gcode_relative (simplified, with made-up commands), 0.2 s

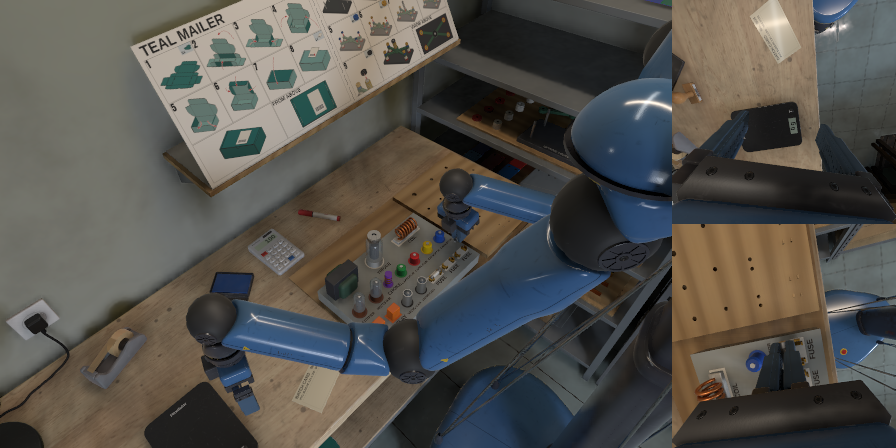R 373 -168 914, -4 -24 -97, -98 20 -1, 8. L 501 495 1046, 0 0 -100, -86 50 0, 94. Base. Camera 85 670 1880, 44 -52 -73, -80 -59 -7

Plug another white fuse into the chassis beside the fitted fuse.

T1 G91 G1 X-5.2 Y38.0 Z-2.5 A-0.1 B0.1 C1.1 S0.1
